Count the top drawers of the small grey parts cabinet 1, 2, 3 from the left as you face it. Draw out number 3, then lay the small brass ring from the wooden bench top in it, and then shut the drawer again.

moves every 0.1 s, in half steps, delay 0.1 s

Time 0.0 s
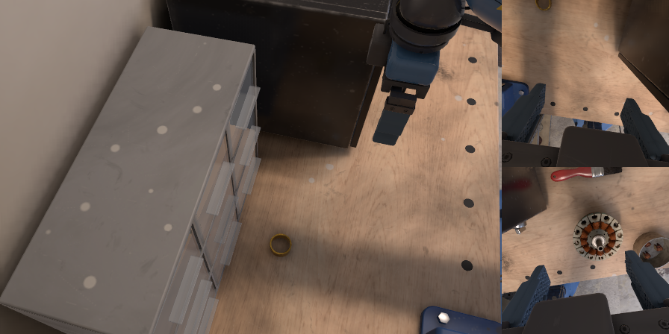C560 R595619497500600500526500597094e658585453 L545617345500600500526500597094e619584325

hold
L491500499501500506500
L476502501502500511500
L458502498504500519500
L441504499508500527500
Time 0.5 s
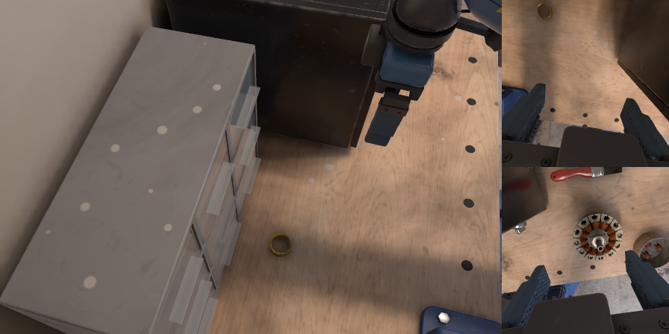C560 R595619497500600500526500597094e658584453 L540617345491600502526500597094e618584325

R501498498 L432504501509500533500
L429504498508500534500
L427504497508500534500
L426504499508500534500
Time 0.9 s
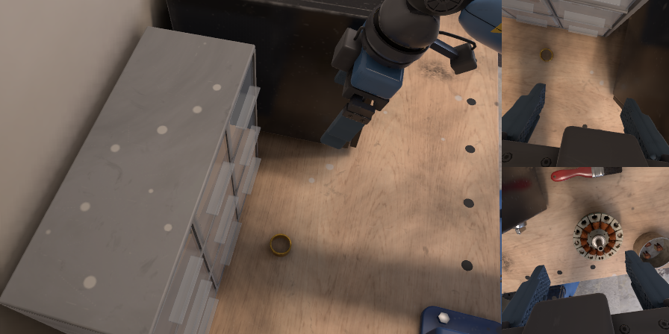C560 R595619497500600500526500597094e658585453 L526618345471595508526500597094e619584323

L432502501508500534500
L438502502508500534500
L439504505507500529500
L437508508504500519500
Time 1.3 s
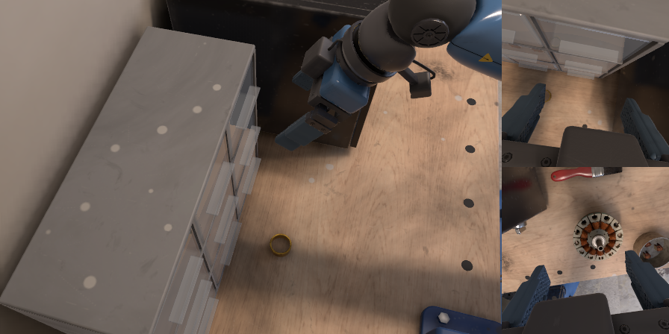C560 R595619497500600500526500597094e658585453 L512619346449585514526500597094e619585322

L443508510504500512500
L457508510503500507466
L472506506
L485502504499500502500
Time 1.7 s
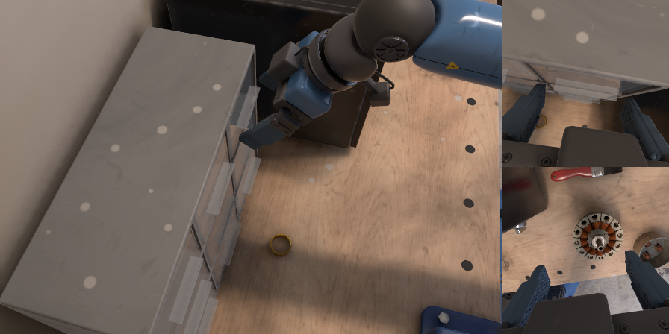C560 R595619497500600500526500597094e658585453 L500621348442580516526500597094e613577322

L494500501
hold
hold
hold
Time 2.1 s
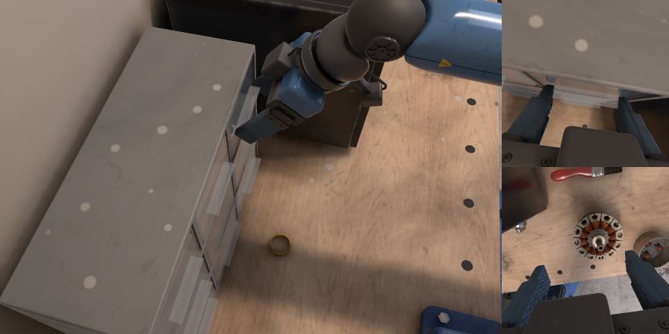C560 R595619496500600500526500597094e658585453 L499622348442580515526500597075e611573323

hold
hold
L514498497
L532498492
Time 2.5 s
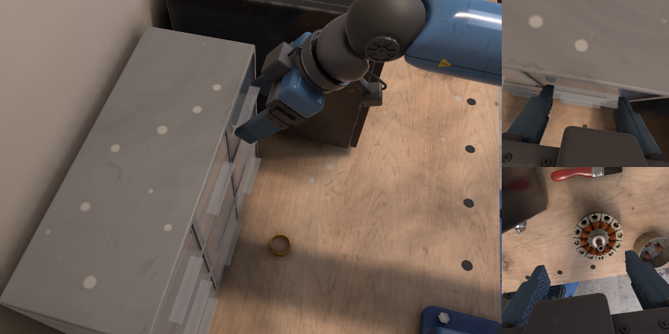C560 R595619496500600500526500597094e658585453 L499622348442580515526500597075e611573323

L554498488
L572498483
L582498482
L583498481
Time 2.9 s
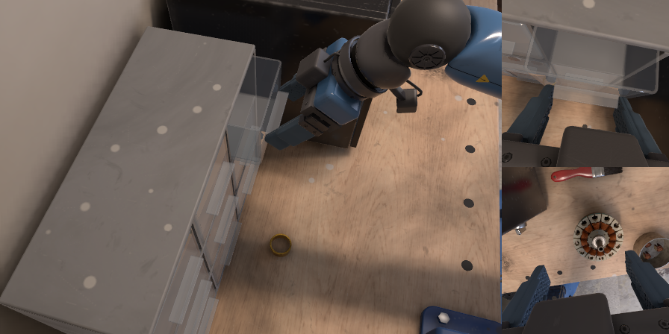C560 R595619497500600500526500597094e658585453 L511622345442580515526500597075e621588321

L570498484
L555498489
L539498492
L525498495502500501515
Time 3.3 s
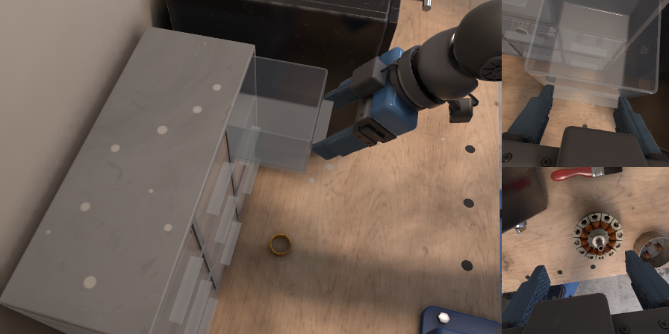C560 R595619496500600500526500597094e658585453 L525622341442580515526500597075e633601318

L514498497
hold
L502498501
hold
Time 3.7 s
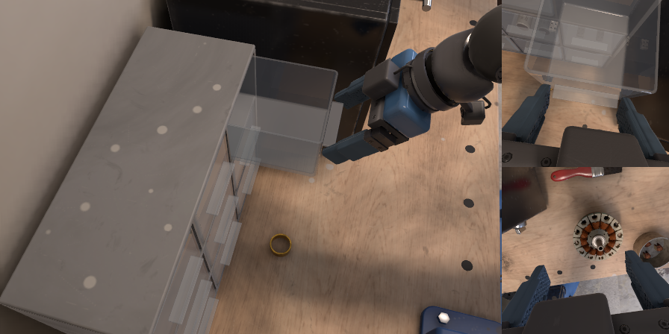C560 R595619497500600500526500597094e658585453 L528621341442580515526500597089e635603317

hold
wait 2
L521500494
L536502486498500499493
L532514463
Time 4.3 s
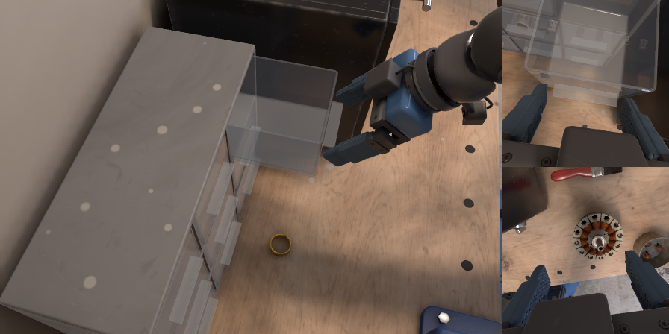C560 R595619497500600500526500597094e658585453 L531622340442580516526500597090e638606316

L515526441499500497484
L496536427
L481540427499500497488
L478536435
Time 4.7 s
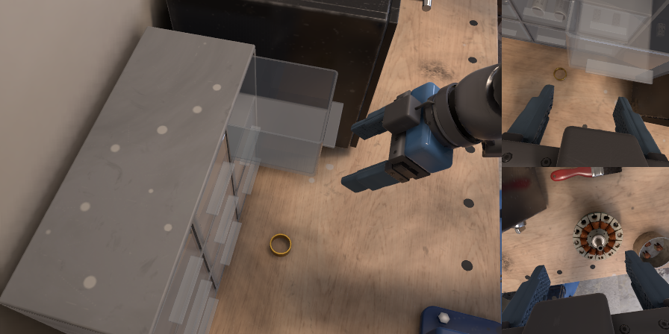C560 R595619497500600500526500597094e658585453 L533626329443581515526500597074e641608312

L481526449499500497500
L488518463
L494512477
L499504487
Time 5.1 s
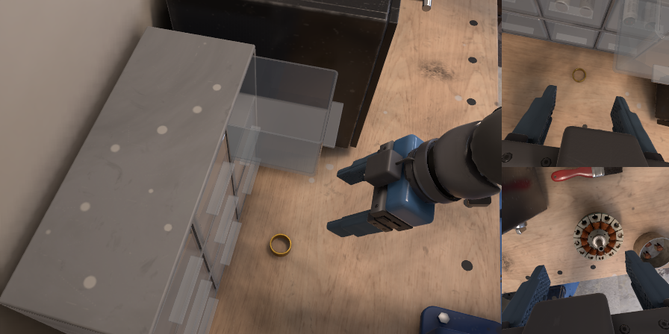C560 R595619496500600500526500597094e658585453 L528633317444582515526500597069e638606307

L501500496500498500497
hold
hold
hold
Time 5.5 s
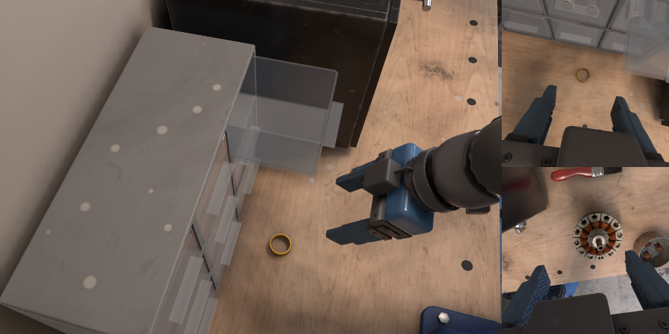C560 R595619497500600500526500597094e658585453 L528634316444582514525500597066e638606307

hold
L500498500
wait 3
R500502500 L500504500
R500514500e500514500 L500514500e500514500
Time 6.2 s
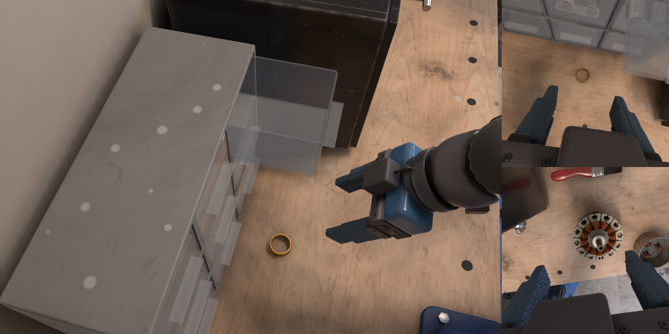C560 R595619497500600500526500597094e658585453 L528634316444582514525500597066e638606307

R500530500e500532500 L500530500e500532500
R500544500e500544500 L500544500e500542500
R500552500e503546499 L500552500e503544499
R500548500e501544498 L500546500e503542499
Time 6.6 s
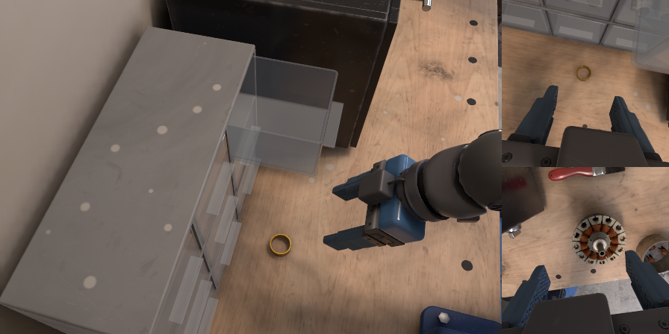C560 R595627497500600500526500597094e658590453 L528642316444582514525500597066e638612307

R500540500e500542500 L501540498e500542500
R502538501e500542500 L503538499e500542500
R502540501e500542500 L503542499e500542500
R500540500e500542500 L500540500e500540500
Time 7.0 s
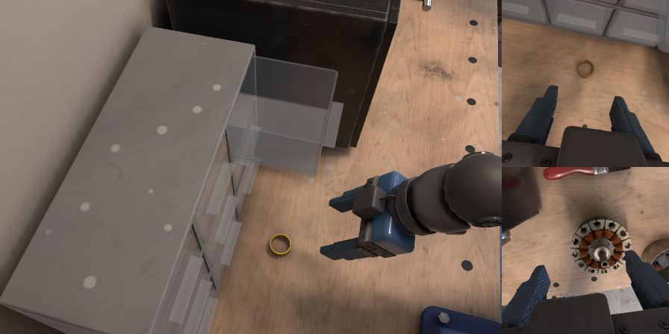C560 R595638497500600500526500597094e658602453 L528653316444582514525500597066e638624307

R500538500e500540500 L500538500e498540499
R500528500e497538501 L500528500e497538501
R500512500e497522501 L500512500e497524501
hold
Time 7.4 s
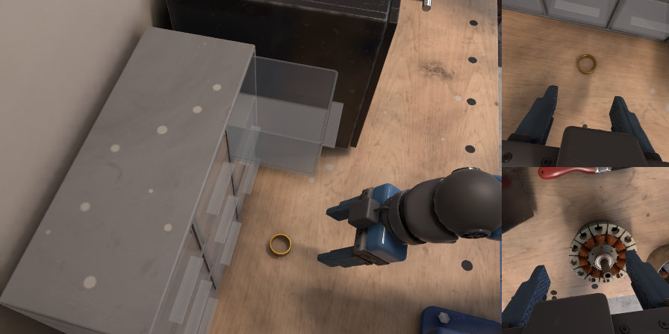C560 R595644497500600500526500597094e658609453 L528659316445582514525500597066e638630307

hold
hold
hold
L485512504
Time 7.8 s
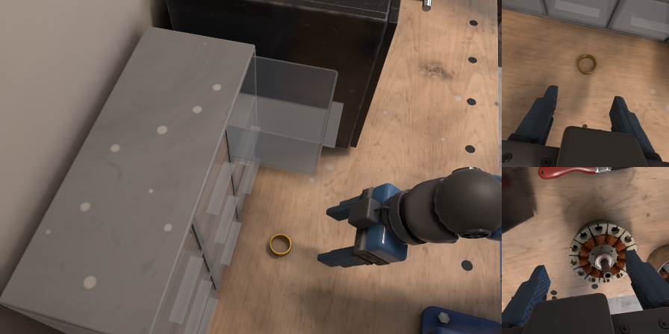C560 R595644497500600500526500597094e658609453 L528659316444582514525500597066e638631307

L466526508
L448538513
L437546516
L438550514
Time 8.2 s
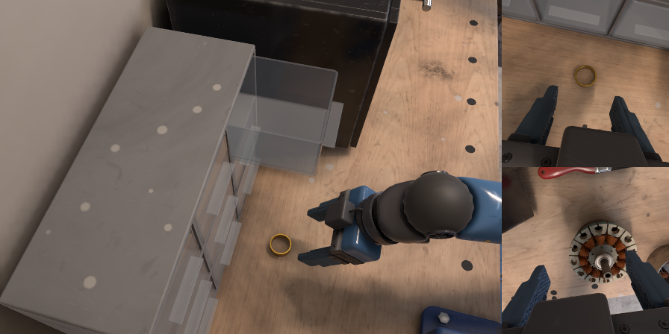C560 R595644497500600500526500597094e658609453 L519665318445582515525500597066e633627307

L448548513
L467542509
L485534504500500500460
L492528502500500500460
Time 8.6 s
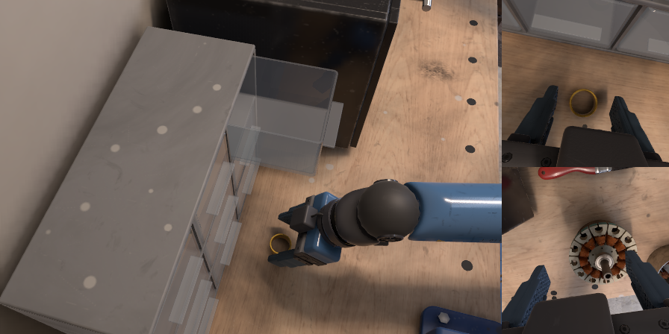C560 R595644497500600500526500597094e658609453 L509676321445582514525500597066e621615309

L493522503499500502460
hold
L500504500
hold
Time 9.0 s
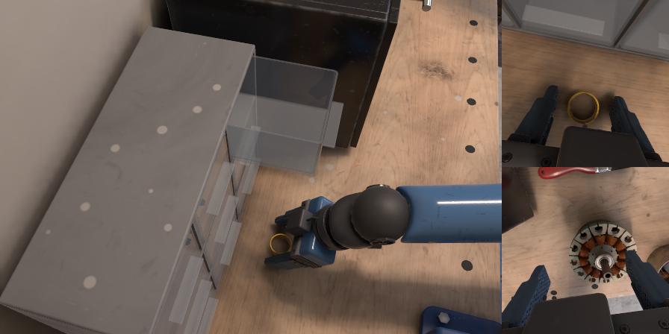C560 R595644497500600500526500597094e658609453 L508679321444582514525500597065e619613309

L501498498500500500460
L501498498500500500460
L500500500500500500490
L500498500500500500490
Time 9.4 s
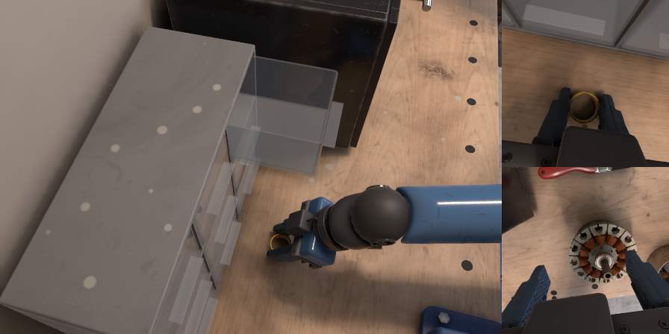C560 R595644497500600500526500597094e658609453 L508679321444582514525500597037e619613309

L500498500500500500490
hold
L503496499
L515482496
L529464493
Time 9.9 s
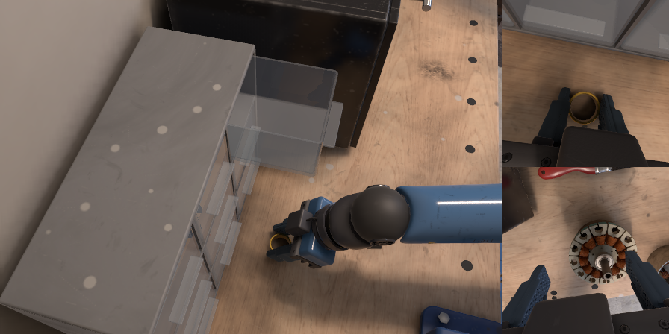C560 R595644497500600500526500597094e658609453 L509679321444582514525500597037e621615309

L542444492
L549426492
L549414494502500501500
L543406500502502504500
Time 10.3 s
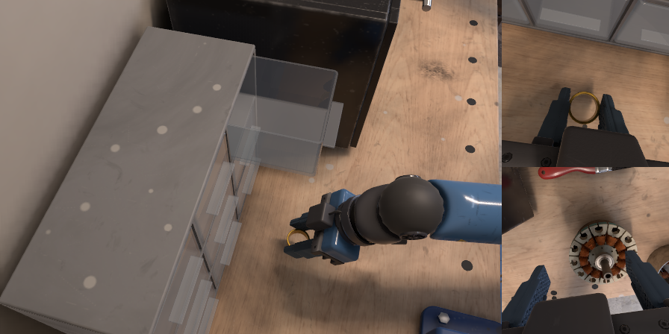C560 R595644497500600500526500597094e658609453 L517668319444582514525501597037e629624308

L536402504
L532400507501500503500
L531400508502500504500
L531400508502500504500
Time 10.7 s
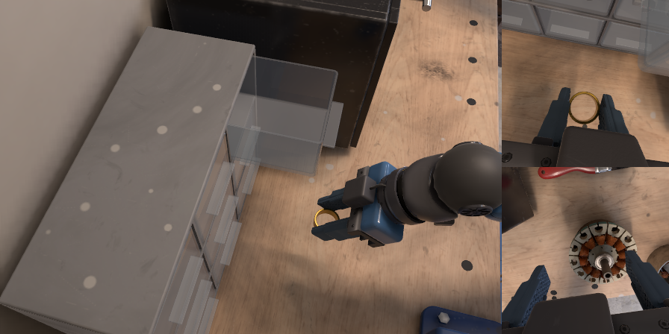C560 R595644497500600500526500597094e658609453 L526644319442580515525500597037e634628308

L531398508502500504500
L531398508501500506500
L531398508
L528398509501502503500
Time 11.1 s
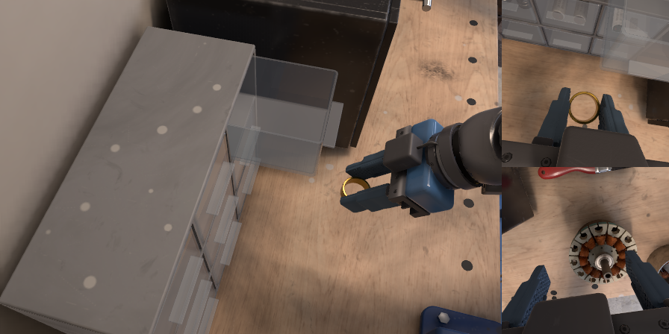C560 R595644497500600500526500597094e658609453 L532625321439578516525500597037e632627309

L518400517501502503500
L504406527501500503500
L471438541501500498500
L438476557499500494500
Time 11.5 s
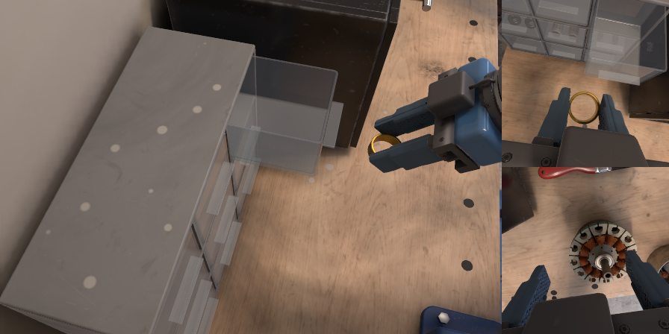C560 R595644497500600500526500597094e658609453 L536603324437576516526500597037e625620311

L423498562498500492500
L421506561498500492500
L430508552499500494500
L442508543498500496500
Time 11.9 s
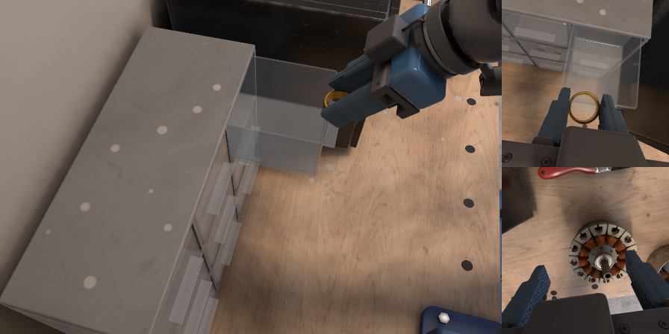C560 R595644497500600500526500597094e658610453 L521601337442580516526500597037e615606318

L457504532
L472502520500500500500
L486500510
hold
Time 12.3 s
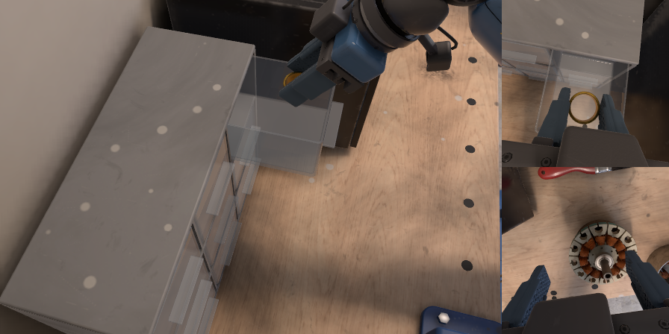C560 R595644497500600500526500597094e658610453 L511603345444582515526500597037e611597323

hold
hold
L493520503
L485542504
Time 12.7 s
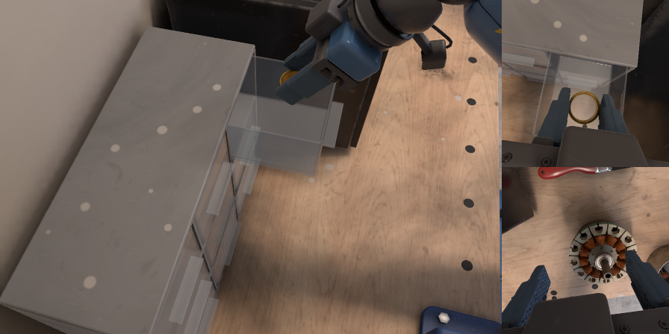C560 R595644497500600500526500597094e658610453 L511603345444581515526500597037e611597323

L477562506
L471572507
L472572506500500500500
L478562504
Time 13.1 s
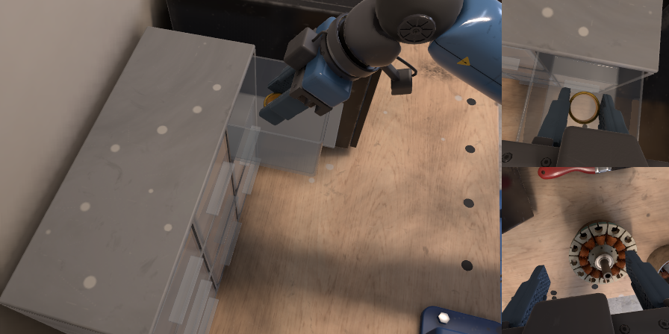C560 R595644497500600500526500597094e658609453 L505617347444582515526500597037e611598323

L483546503
L489530502
L493518503
L496510502500500500517
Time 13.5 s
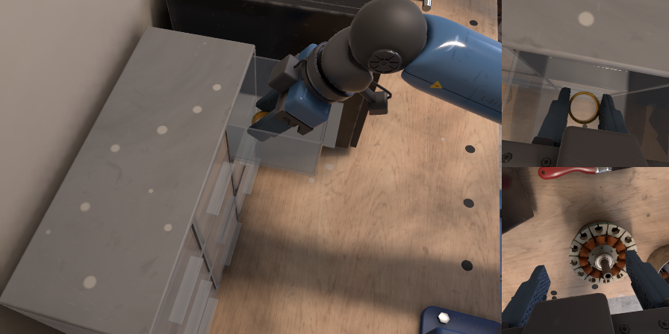C560 R595644497500600500526500597094e658609453 L502627347444582515526500597037e611597323

hold
hold
hold
hold
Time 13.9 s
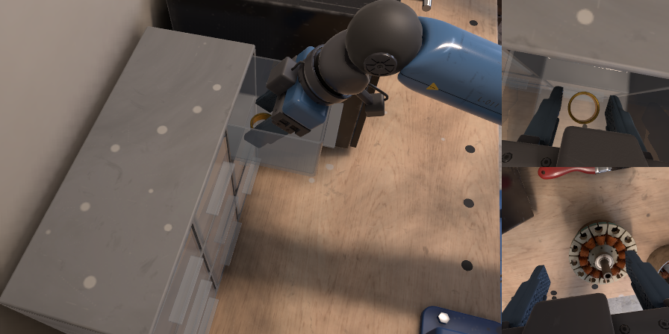C560 R595644497500600500526500597094e658609453 L501628348445582515526500597054e611596323

hold
L509478497
L521452494
L529426493
L537412491
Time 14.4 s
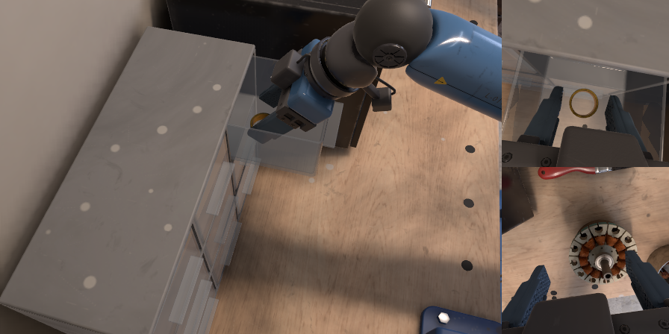C560 R595644497500600500526500597094e658609453 L503622347444582515526500597054e611598323

L549410487
L562422483
L581450479
L595484477
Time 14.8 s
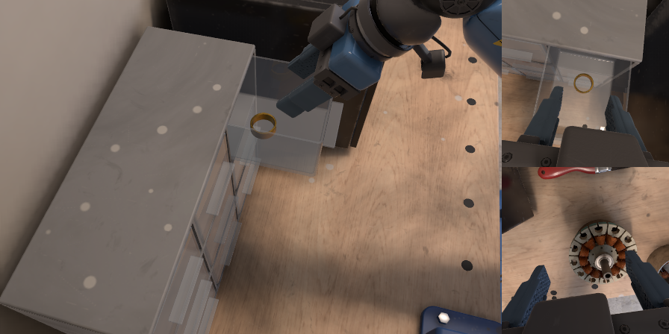C560 R595644497500600500526500597094e658609453 L514604344444582515526500597054e612600322

L587522478
L569548483
L534560492
L500558500
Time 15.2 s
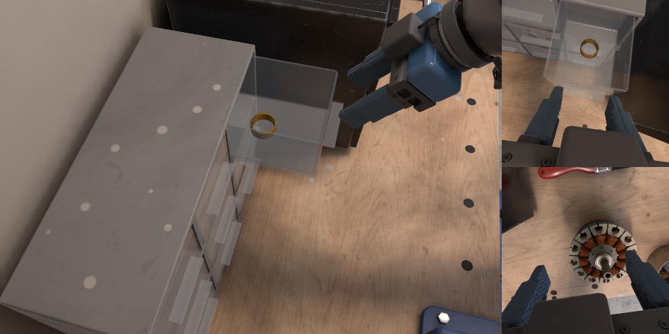C560 R595644497500600500526500597094e658609453 L532607339444581515526500597054e621614320

L474538507
L459516511
L445502514
L437500516
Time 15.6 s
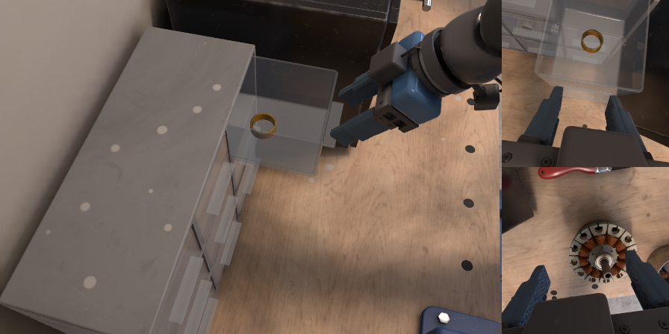C560 R595644497500600500526500597094e658609453 L528615340445582515526500597054e623616320

L430500518
L426498518
L428498517
L437498516
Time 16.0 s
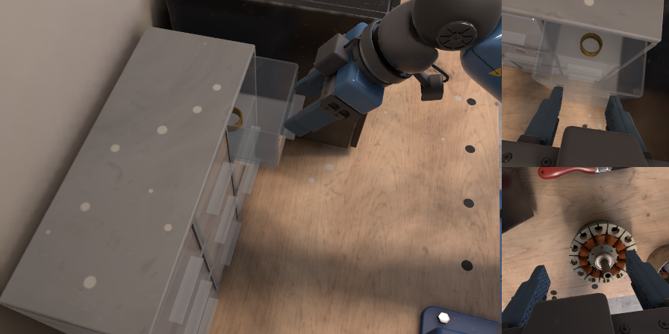C560 R595644497500600500526500597094e658610453 L511615345445582515526500597054e612600322

L453498512
L466498508
L474498507
L478498504
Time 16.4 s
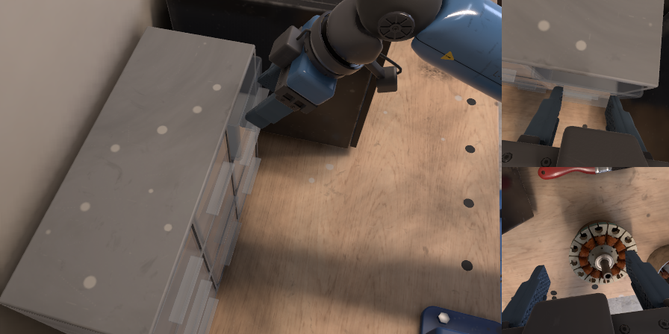C560 R595644497500600500526500597094e658610453 L501615348445582515526500597054e608591323

hold
L496498499
hold
hold
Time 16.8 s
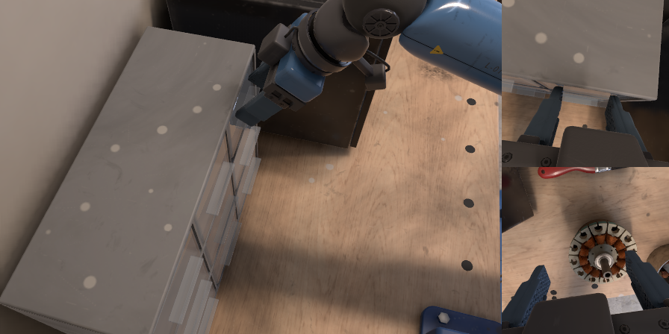C560 R595644497500600500526500597094e658610453 L499615348445582515526500597054e607587324

L512496496501500503507
L530496491501500503519
R501500498 L550498486500500500500
L562494483500500500527
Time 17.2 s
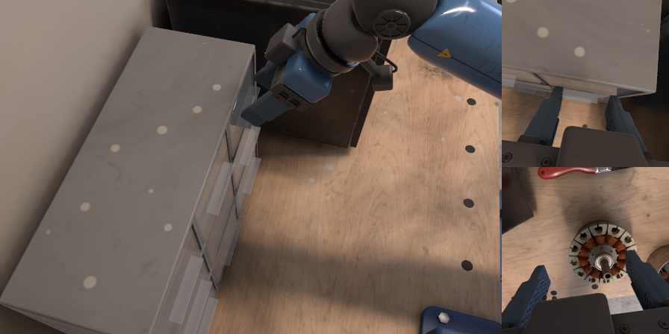C560 R595644497500600500526500597094e658610453 L503615347444582515526500597056e610596323

R503498499 L563496484
L554496488501500498507
L537498491
L526500493
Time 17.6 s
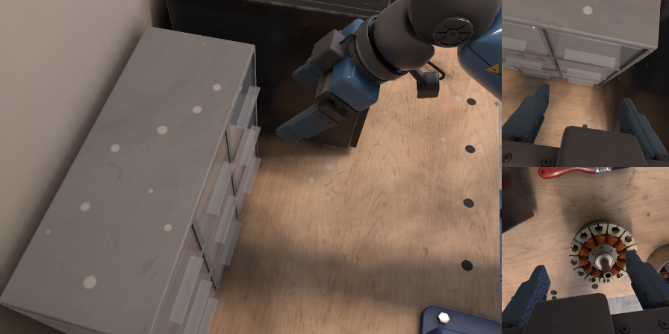C560 R595644497500600500526500597094e658610453 L515614344444582515526500597085e616607321

hold
L504500498
hold
hold
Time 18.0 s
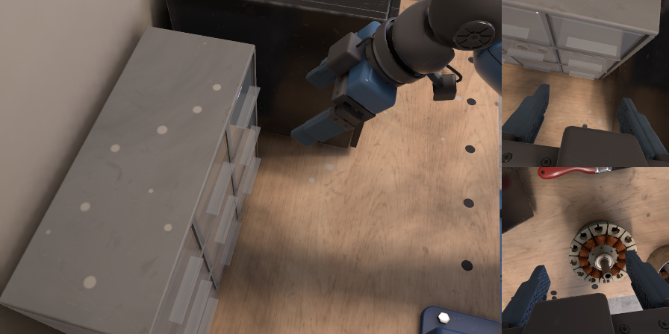C560 R595644497500600500526500597094e658610453 L518614343445582515526500597085e617608321

L502498501
hold
hold
hold
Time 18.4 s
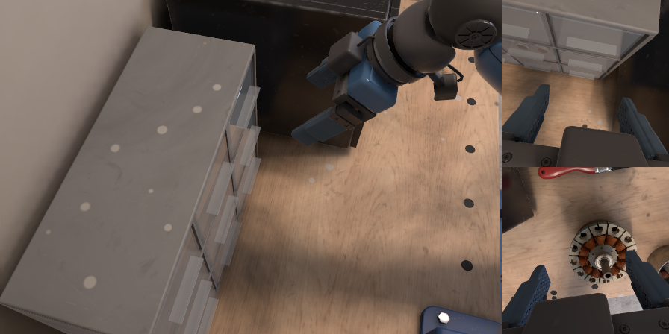C560 R595644497500600500526500597094e658609453 L518614343445582515526500597085e617608321

L502498501
hold
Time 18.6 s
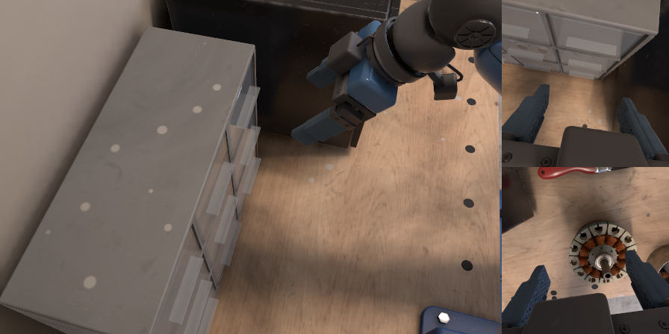C560 R595644497500600500526500597094e658610453 L518614343445582515526500597085e617608321

hold
L500500500
done
